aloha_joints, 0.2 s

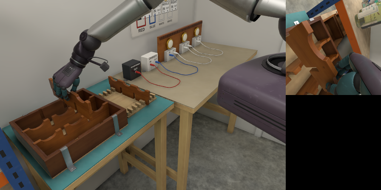R joints -16 74 37 58 0 30 -103, 596 456 161, 41 12 -90, -42 90 -7, 8, tips 16 33 125, 21 57 126, 4 55 126, -13 52 122, -28 52 109. Torso joints 892. Camera -140 521 549, 76 -41 -51, -50 -86 -6
[-0.285, 1.299, 0.639, 1.006, -0.004, 0.525, -1.802, 0.08, 0.016, 0.033, 0.125, 0.021, 0.057, 0.126, 0.004, 0.055, 0.126, -0.013, 0.052, 0.122, -0.028, 0.052, 0.109, 0.892]

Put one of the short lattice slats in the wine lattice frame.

[-0.444, 1.339, 0.591, 0.882, -0.017, 0.535, -1.708, 0.00, 0.016, 0.044, 0.121, 0.020, 0.050, 0.123, 0.004, 0.052, 0.124, -0.013, 0.051, 0.121, -0.028, 0.052, 0.109, 0.892]
